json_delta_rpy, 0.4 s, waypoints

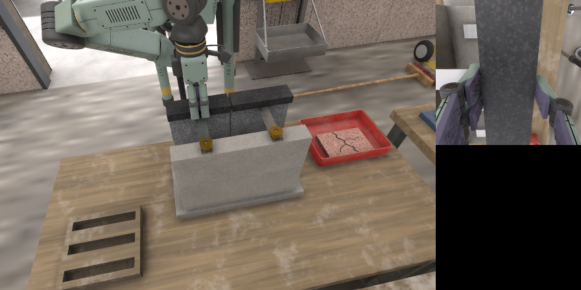R 523 84 283, 0 0 -100, -96 -26 0, 51. Base. Camera 1032 190 711, -66 -8 -75, -8 100 -4

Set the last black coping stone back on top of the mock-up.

{"arm": {"rotation": {"roll": -0.1, "pitch": 0.2, "yaw": -0.2}, "grip": 0.57}, "base": {"forward": 0.0, "left": -0.2, "turn_left": 0.0}}
